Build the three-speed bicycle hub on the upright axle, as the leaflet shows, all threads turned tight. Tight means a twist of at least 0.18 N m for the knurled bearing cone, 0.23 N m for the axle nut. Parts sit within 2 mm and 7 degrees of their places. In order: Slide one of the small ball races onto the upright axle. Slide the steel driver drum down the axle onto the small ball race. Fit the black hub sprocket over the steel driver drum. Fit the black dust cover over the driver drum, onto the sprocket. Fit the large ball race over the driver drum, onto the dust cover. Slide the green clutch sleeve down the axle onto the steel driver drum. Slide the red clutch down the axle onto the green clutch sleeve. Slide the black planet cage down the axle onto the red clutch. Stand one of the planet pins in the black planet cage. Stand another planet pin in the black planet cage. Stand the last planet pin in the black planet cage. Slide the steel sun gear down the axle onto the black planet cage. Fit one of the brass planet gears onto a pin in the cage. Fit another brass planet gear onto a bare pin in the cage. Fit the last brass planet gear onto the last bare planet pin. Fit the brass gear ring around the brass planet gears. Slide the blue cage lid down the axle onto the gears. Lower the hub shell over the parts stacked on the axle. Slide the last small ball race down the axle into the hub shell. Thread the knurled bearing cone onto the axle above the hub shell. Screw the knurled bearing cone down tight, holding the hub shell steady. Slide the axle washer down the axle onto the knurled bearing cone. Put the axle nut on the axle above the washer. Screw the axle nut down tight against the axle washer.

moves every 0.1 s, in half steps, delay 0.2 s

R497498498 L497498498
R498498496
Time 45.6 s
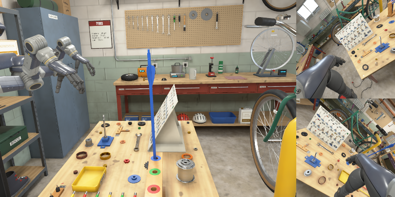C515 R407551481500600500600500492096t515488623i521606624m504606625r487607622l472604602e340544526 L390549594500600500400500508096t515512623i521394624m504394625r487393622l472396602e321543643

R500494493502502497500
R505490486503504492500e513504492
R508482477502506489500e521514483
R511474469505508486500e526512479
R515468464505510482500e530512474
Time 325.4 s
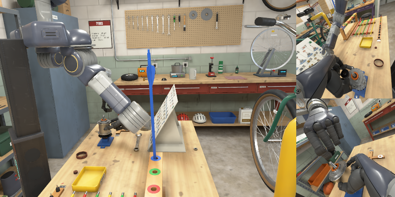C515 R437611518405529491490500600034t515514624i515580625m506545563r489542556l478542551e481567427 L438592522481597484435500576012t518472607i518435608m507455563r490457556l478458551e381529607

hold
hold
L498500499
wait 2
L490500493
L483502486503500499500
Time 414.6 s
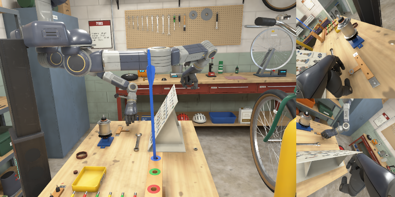C515 R550564520509599507442499582015t517526606i517568607m506543574r490540566l478539559e505517448 L463626557500600500508500600017t517476606i517430607m506457575r490460566l479461560e403539596

L484530484
L488530489
L492524497
L497512501
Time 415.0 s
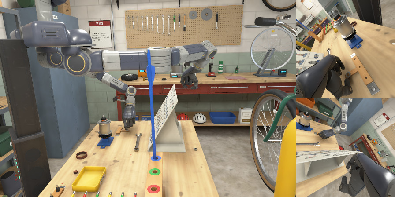C515 R550564520509599507442499582015t517526606i517568607m506543574r490540566l478539559e505517448 L461632553500600500508500600017t517476606i517430607m506457575r490460566l479461560e402542595

hold
L497498501
Lt500496500i500504500e508494498
Lt500495500
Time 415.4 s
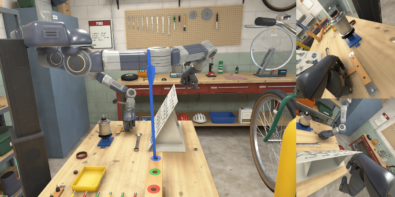C515 R550564520509599507442499582015t517526606i517568607m506543574r490540566l478539559e505517448 L461635553500600500508500600017t517476606i517430607m506457575r490460566l479461560e402544594

L498498499498500499500i501505500
Li501505500
hold
Lt500499500i500505500
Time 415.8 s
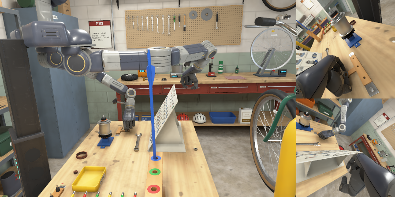C515 R550564520509599507442499582015t517526606i517568607m506543574r490540566l478539559e505517448 L461635553500600500508500600011t517471606i518435607m506457575r490460566l479461560e403543594

Lt500498500i500505500
Lt500497500
hold
L497500501t501499499m500500499r500500499l500500499
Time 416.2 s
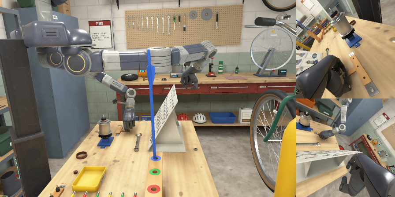C515 R550564520509599507442499582015t517526606i517568607m506543574r490540566l478539559e505517448 L461635553500600500508500600006t517470607i518440608m506457574r490460566l479461560e403543594

Lt501497498i501504498m500500497r500500497l500500498
Ll501500497
Lt500496498i501505497m500500497r500500497
Lm500500497r500500497l501500497
Lm500500497r500500497
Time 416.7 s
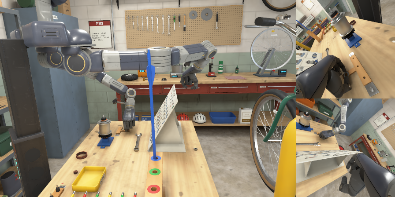C515 R550564520509599507442499582015t517526606i517568607m506543574r490540566l478539559e505517448 L461635553500600500508500600006t518469607i518439608m506457572r490460564l479461557e403543594

R496500499 L498498499m500500497r500500497l500500498
R495508497501500498500 L498490499
R497518491501502498500 L497480498m500500497r500499498l500499498
R498532484500506500500 L494468494
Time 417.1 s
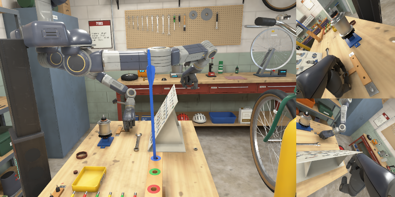C515 R550564520509599507442499582015t517526606i517568607m506543574r490540566l478539559e505517448 L461635553500600500508500600006t518469607i518439608m506457569r491460561l479461555e403543594

R499546480500508500500 L493456486
R500562471500510500500 L486442471500502500500m500499498r499499499l500499499e497462515
R502574465499514502500 L479434457e496452517
R501582462498518503500 L469432445499504502500
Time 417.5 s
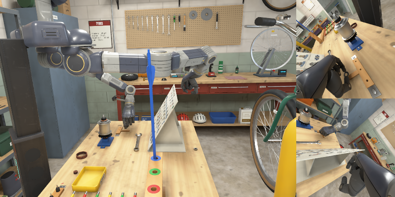C515 R551571517510599507445499584015t517526606i517568607m506543574r490540566l478539559e505522444 L460628552501600500508500600006t518469607i518439608m506457566r491459559l479460553e401540597

R502586461498520503500e490540476 L462432438499506502500r500499499l500499500
R504584459497524505500e487536477 L458434438500508500500
R503582456497526505500e486540478 L454438435500506500500
R503580453497530508500e485542480 L453440434
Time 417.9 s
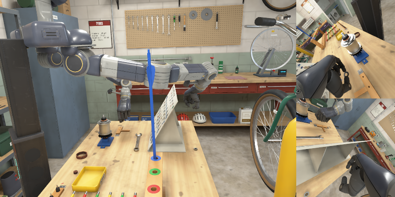C515 R552590509508600505456499590015t517526606i517568607m506543574r490540566l478539559e503531437 L454613540500600500511500599006t518469607i518439608m506456564r490459558l479459552e400529600

R503576456498532511500e484538484 L452444436
R504566459498532511500 L457450442500496500500
R504558462498532511500 L465458452500492500500
R502550465499532512500 L474470468497492501500e501474498
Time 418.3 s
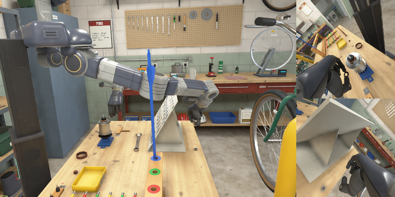C515 R553608499502600501478499597015t517526606i517568607m506543574r490540566l478539559e499540432 L444600526500600500513500599006t518469607i518439608m506456564r490458558l478459552e401519601

R501544469499532512500 L480482479497494501500
R503538471499530512500 L490492491
R502536472501530513500
R502528475501528513500
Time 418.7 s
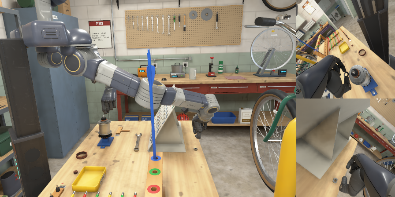C515 R554620491493600501502499600015t517526606i517568607m506543574r490540566l478539559e496546429 L439593518500600500508500600006t518469607i518439608m506456564r490458558l478459552e401512600

R500522478502522511500
R498514484503516507500
R497508491501512503500
R498502496499506502500
